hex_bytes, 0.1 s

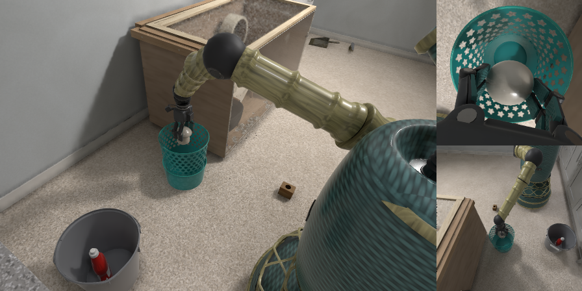R -111 829 994, 1 100 -1, 48 0 88, 81. Camera 1161, 5 67 74, 100 -7 0

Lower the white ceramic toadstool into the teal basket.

8037FC8118008008005E3
